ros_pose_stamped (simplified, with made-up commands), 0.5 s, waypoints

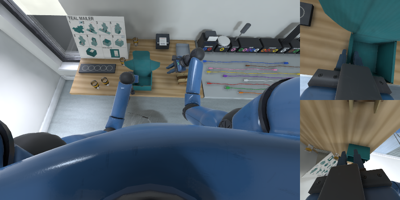R 560 -202 904, 22 55 -81, -95 -6 -30, 24. L 554 58 849, 53 -9 -85, -16 -99 0, 24. Base. Camera 87 -8 1562, 37 -5 -93, -12 -99 0
right_pose: {position: {x: 0.5599, y: -0.2021, z: 0.9041}, orientation: {x: -0.721, y: 0.620, z: 0.098, w: 0.294}}
right_gripper: {position: 0.0243}
left_pose: {position: {x: 0.5542, y: 0.0581, z: 0.8491}, orientation: {x: 0.957, y: -0.078, z: 0.277, w: 0.023}}
left_gripper: {position: 0.0243}
base: {forward: 0.0000, left: 0.0000, turn_left: 0.000}

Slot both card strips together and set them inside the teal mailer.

right_pose: {position: {x: 0.5737, y: -0.2519, z: 0.9040}, orientation: {x: -0.568, y: 0.698, z: 0.275, w: 0.338}}
left_pose: {position: {x: 0.5268, y: 0.0491, z: 0.9416}, orientation: {x: 0.927, y: -0.140, z: 0.343, w: 0.055}}
